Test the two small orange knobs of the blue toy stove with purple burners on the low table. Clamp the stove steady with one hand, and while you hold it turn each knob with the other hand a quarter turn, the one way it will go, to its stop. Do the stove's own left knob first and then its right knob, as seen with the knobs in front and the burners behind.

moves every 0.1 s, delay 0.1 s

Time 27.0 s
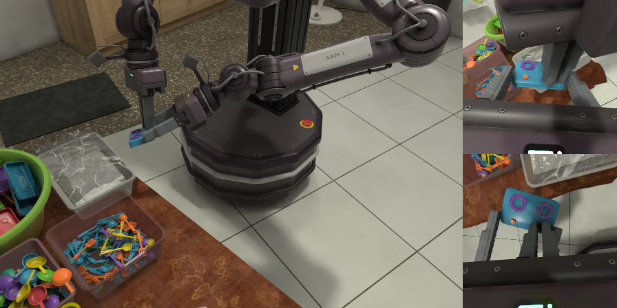C543 R458628410503593463440531574006e423530495 L457626405412536469483537591077e589575415

R500499501498450520500
R500499501498450520500
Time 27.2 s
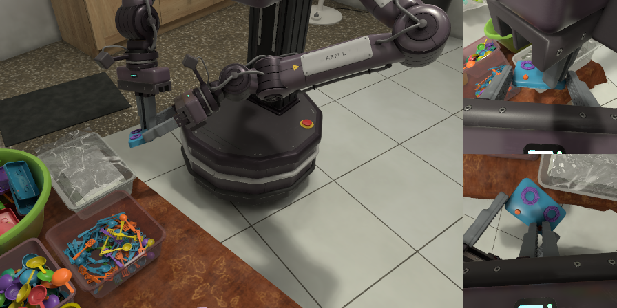C543 R458628410503593463413520544007e426525494 L457626405412536469483537591077e589575415

R499499501498451520500e511489497
R499499501498459516500
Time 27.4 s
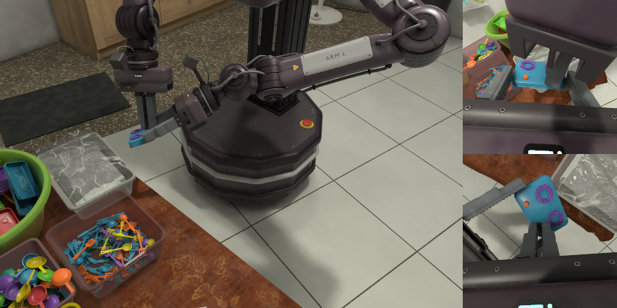C543 R458628410503593463401506508007e430521493 L457626405412536469483537591077e589576415

R500499501498469512500e500501500
R500499501499483507500
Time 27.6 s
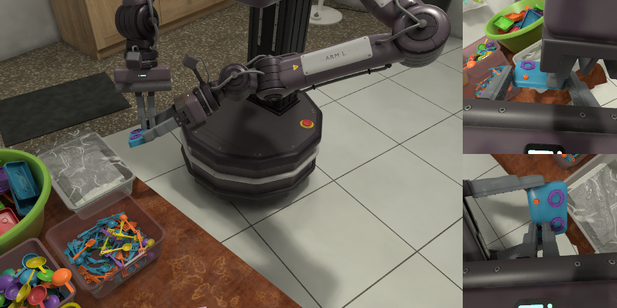C543 R458628410503593463402495480007e431519493 L456626405412536469483537591077e589576415

hold
hold
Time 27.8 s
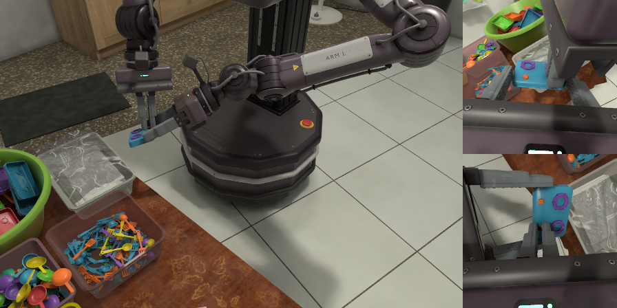C543 R458628410503593463405491471006e431519493 L457626405412536469483537592077e589576415

R500499501500500500500
R500499501500500500506
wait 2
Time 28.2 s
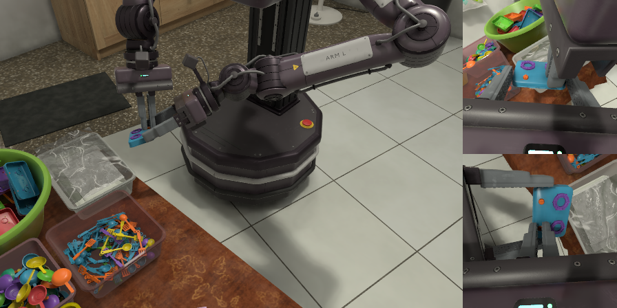C543 R458628410503593463405491471006e431519493 L457626405412536469483537592077e589576415

hold
hold
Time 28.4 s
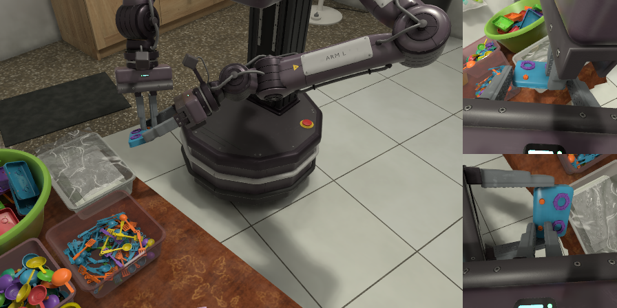C543 R458628410503593463405491471012e431519493 L457626405412536469483537591077e589576415

hold
R499493504
R499487508
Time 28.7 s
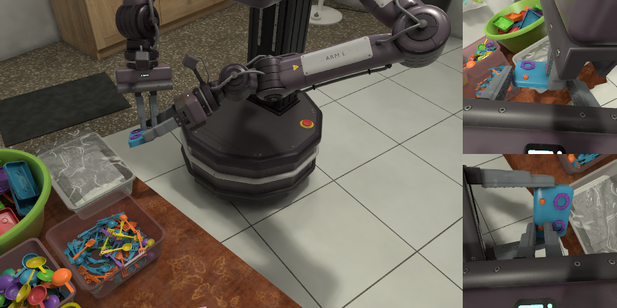C543 R458628410503593463405491471012e431519493 L456626405412536469483537591077e589576415

R499481513
R498480518 L502499500
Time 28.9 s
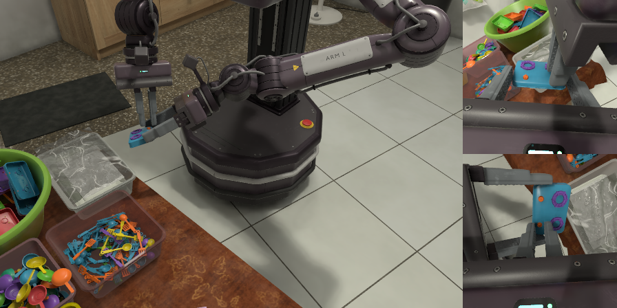C543 R458625412503593463405491471012e430517494 L457626405412536469483537592077e589576415

R496482522 L510499492501499500500
R496486525 L520499482502498502500
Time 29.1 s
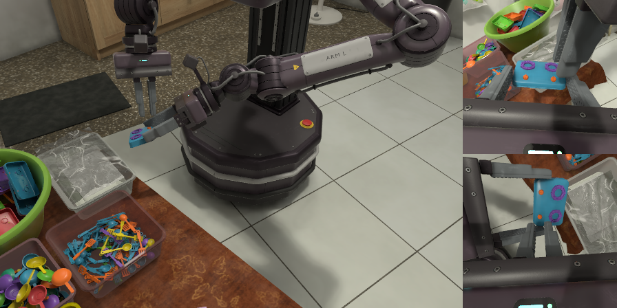C543 R457621415503593463405491471012e428514498 L457626405412536469483537592077e590575415

R496490524 L531499471503497504500
R497494521 L537500462504496505500
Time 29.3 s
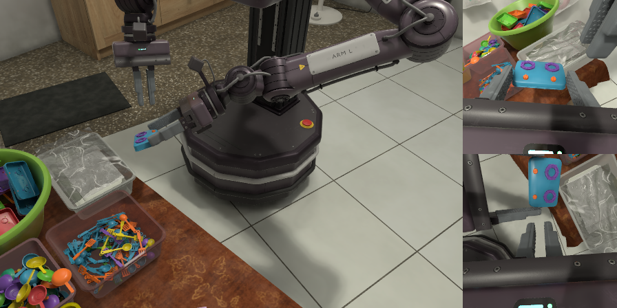C543 R456618421503593463405491471012e426510502 L461626401412536469482535592077e593572415

R497497516 L539501458504495506500
R498499512 L539502458504495507500
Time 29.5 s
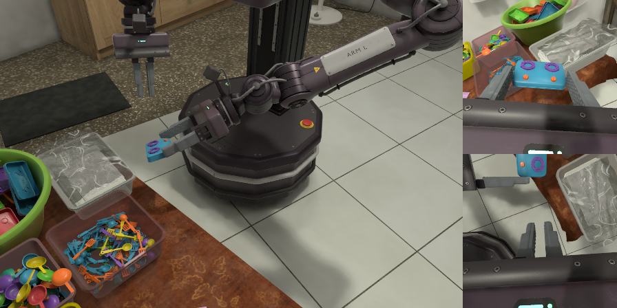C543 R456616425503593463405491471012e424509506 L469626393412534467478531592077e597566417

L538504457505495507500
L536506456505494506500
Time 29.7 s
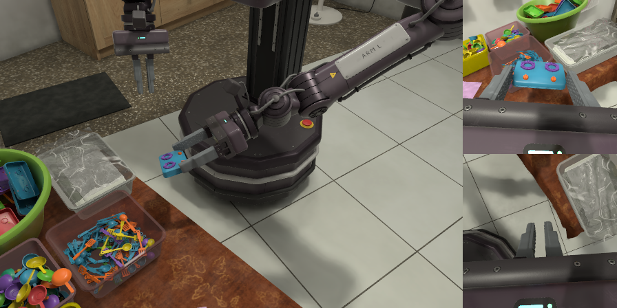C543 R455616428503593463405491471012e423508507 L478627383411530465473527592077e600562418

R500500501 L533509455505494506500
L531511454504495506500
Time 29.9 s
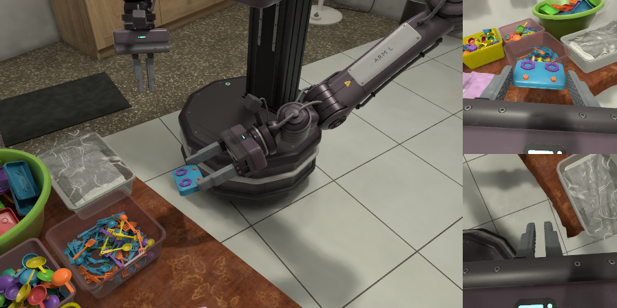C543 R455616428503593463405491471012e423508507 L486628373412528463468521592077e602560419

L528515454504495506500
L524520453505494506500
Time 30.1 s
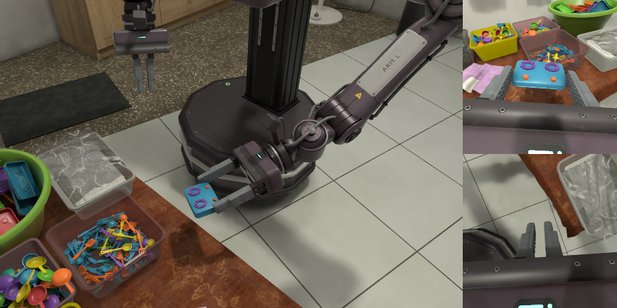C543 R455616428503593463405491471012e423508507 L492631363412525460464516592077e601561419

L518527455505494506500e480530495
L512533459504494506500
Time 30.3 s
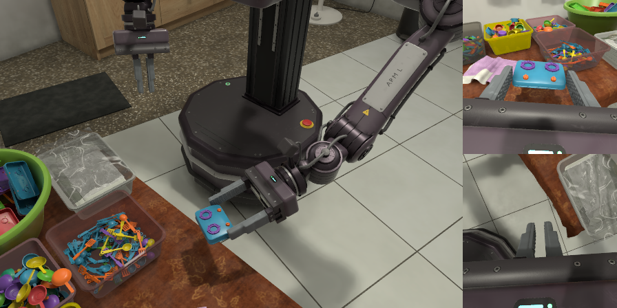C543 R455616428503593463405491471012e423508507 L498636352412523458459511591077e599566418

L505534468503495505500
L502534479503496504500
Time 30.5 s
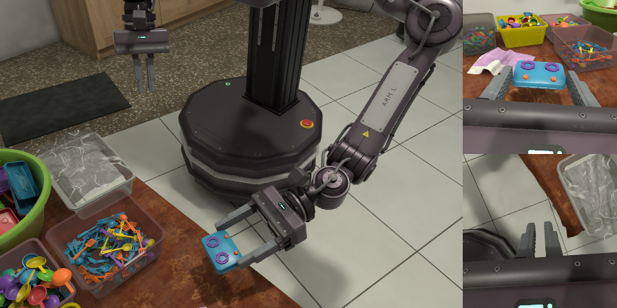C543 R455616428503593463405491471012e423508507 L500643342413520455455505589077e593574417

L500527489502497502500
L499520496
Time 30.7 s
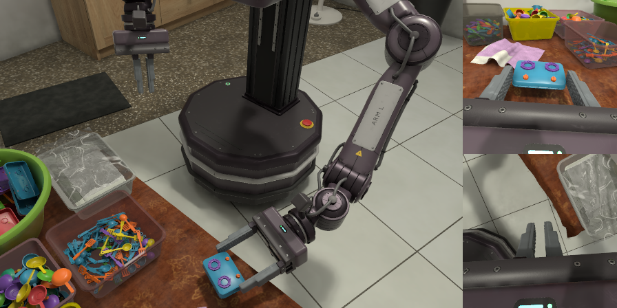C543 R455616428503593463405491471012e423508507 L501651337413518453453502588077e587583418

L499513499500499500500
L499508500
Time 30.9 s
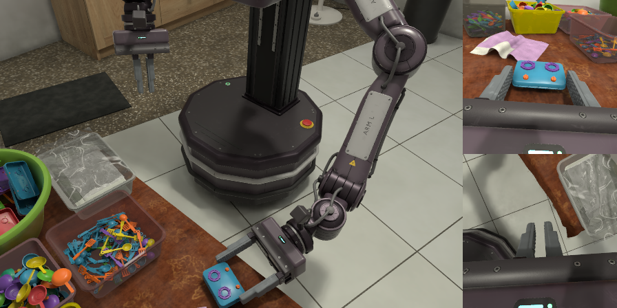C543 R455616428503593463405491471012e423508507 L501656336414518453452501588077e583587418

L500503501
hold
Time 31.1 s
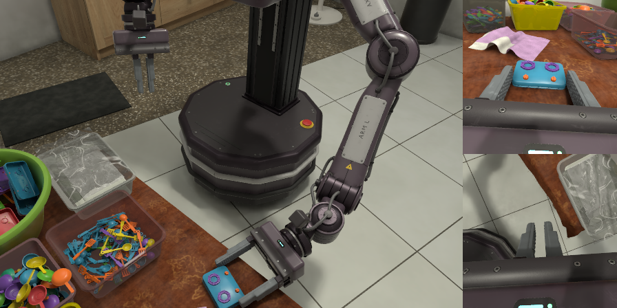C543 R455616428503593463405491471012e423508507 L500658336414518452451500587077e581589419

hold
hold
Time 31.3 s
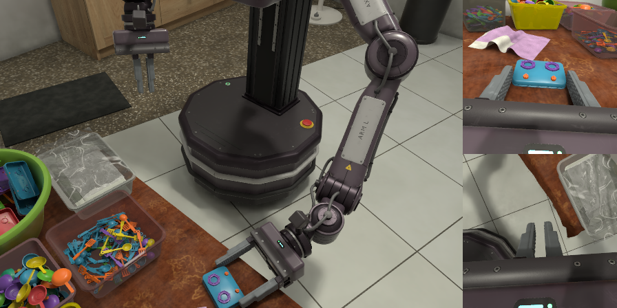C543 R455616428503593463405491471012e423508507 L501658336414518452451500587077e581589419

L500499501500500500515
hold
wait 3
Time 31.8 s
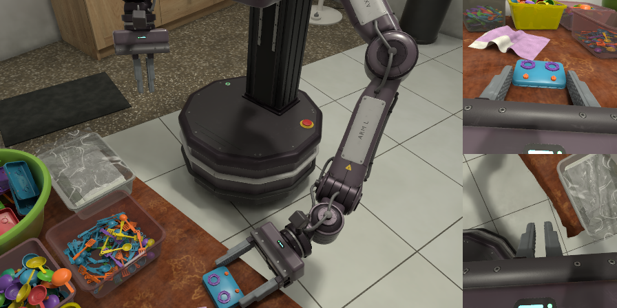C543 R455616428503593463405491471012e423508507 L501658336414518452451500587077e581589419

hold
hold
